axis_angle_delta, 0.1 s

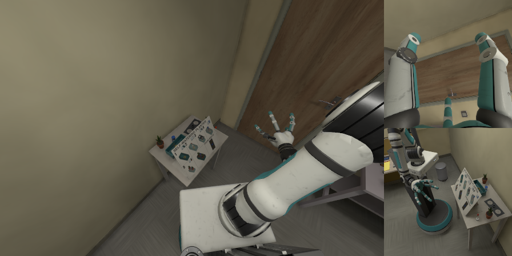R 432 -328 467, 98 -20 -7, -17 -94 28, 158, tips 0 -90 147, 85 -28 147, 53 73 147, -53 73 147, -85 -28 147. Base. Camera 18 172 1004, 63 -7 -77, -11 -99 0

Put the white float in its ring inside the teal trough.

position: -0.1 0.4 0.1; rotation: -0.88 -0.42 -0.22 0.1
base: 0.3 -0.4 0.4
